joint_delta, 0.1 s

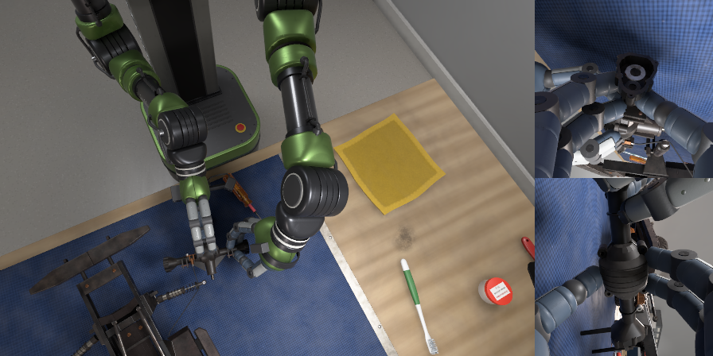R joints -11 9 103 -20 -71 21, 716 -187 68, 98 -21 -7, 9 5 99, 29, tips 0 -23 144, 12 24 146, -12 22 147. L joints -19 69 19 25 -58 -167, 740 -132 72, -34 -47 -82, 94 -23 -26, 6, tips 0 17 143, 12 -10 145, -12 -4 145. Torso joints 546. Camera 847 -165 722, -30 21 -93, 44 90 6

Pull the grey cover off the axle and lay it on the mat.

R498495508500496501485t500539478i500468486m500467485 L500498504501500500494t500468482i500532480m500525484
